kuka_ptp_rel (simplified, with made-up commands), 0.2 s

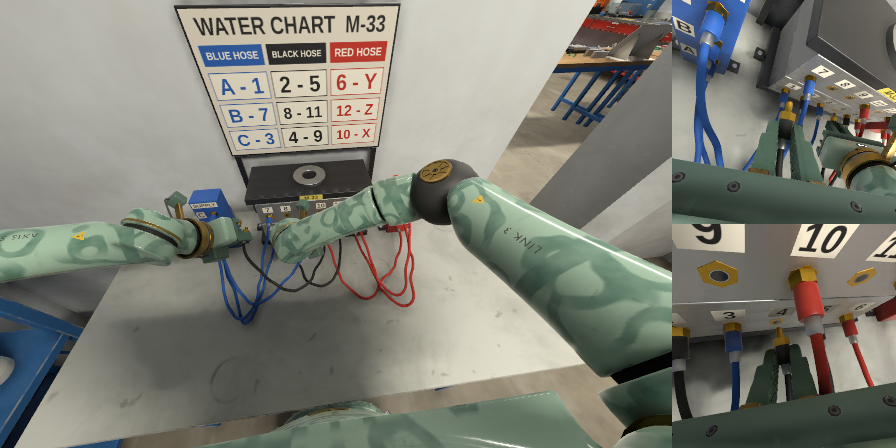R joints 89 -5 -123 75 80 -93 118, 541 -19 57, 57 -31 -76, 1 -92 39, 14. L joints 94 56 -110 126 56 -56 112, 485 170 163, 57 -31 -76, 1 -92 38, 14. Torso joints 364. Base. Camera 135 -9 579, 66 -8 -75, -12 -99 0

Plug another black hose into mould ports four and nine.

R: PTP_REL {A1 -0.53, A2 -0.15, A3 0.21, A4 -1.90, A5 -0.55, A6 1.03, A7 -1.72}
R: GRIP(0.1)
L: GRIP(0.3)
